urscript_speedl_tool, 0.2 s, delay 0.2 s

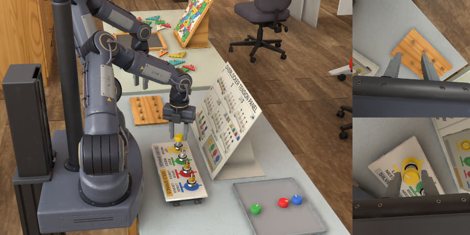R 22 892 1459, 0 100 0, 97 0 -26, 39. L -129 798 1697, 0 100 0, -74 0 67, 39. Base. Camera 1839, 1 49 87, 100 -1 0

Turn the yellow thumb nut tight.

speedl(in_tool([0.001, 0.000, 0.001, 0.00, 0.00, -2.01]), a=5) # right
rq_move(165) # right
speedl(in_tool([0.000, 0.000, 0.000, 0.00, 0.00, 0.00]), a=5) # left
rq_move(164) # left
set_base([0.000, 0.000, 0.00])
